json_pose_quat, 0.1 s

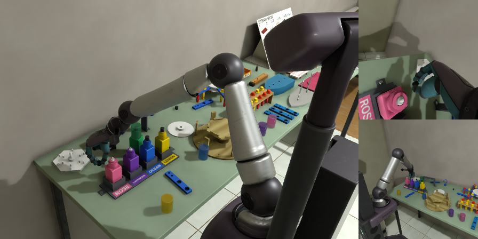R 609 148 67, 0 0 -100, 80 61 0, 8, tips 15 35 125, 23 58 125, 7 58 126, -10 41 61, -21 40 55. Base. Camera -188 667 880, 54 -63 -56, -74 -67 5
{"arm": {"position": [0.609, 0.148, 0.067], "rotation": [0.001, -0.444, -0.896, 0.000], "gripper": 0.008, "thumb": [0.015, 0.035, 0.125], "index": [0.023, 0.058, 0.125], "middle": [0.007, 0.058, 0.126], "ring": [-0.010, 0.041, 0.061], "little": [-0.021, 0.040, 0.055]}, "base": [0.000, 0.000, 0.000]}

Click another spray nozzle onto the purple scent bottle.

{"arm": {"position": [0.602, 0.142, 0.130], "rotation": [0.002, -0.540, -0.841, 0.000], "gripper": 0.000, "thumb": [0.016, 0.041, 0.123], "index": [0.023, 0.056, 0.125], "middle": [0.006, 0.055, 0.125], "ring": [-0.010, 0.041, 0.060], "little": [-0.021, 0.040, 0.054]}}
